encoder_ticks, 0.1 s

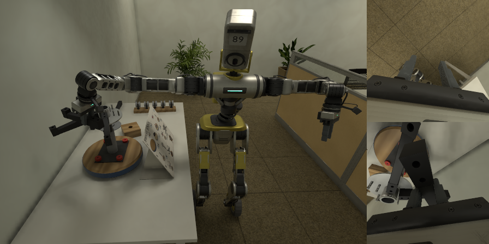R joints 118 83 -96 66 61 -115 88, 305 -683 400, -20 -30 -93, 90 -44 -5, 26. L joints 107 102 -91 132 89 -90 -108, 320 389 330, 29 0 -96, 63 -75 19, 52. Torso joints 396. Base. Camera 1064 -265 839, -86 0 -51, 0 100 1
3394,2998,951,2800,2746,738,3050,26,3262,3204,1016,3549,3066,1029,814,52,396,0,0,2048

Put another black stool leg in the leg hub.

3438,3026,954,2736,2679,744,2955,16,3263,3203,1017,3549,3067,1028,814,52,396,0,0,2048
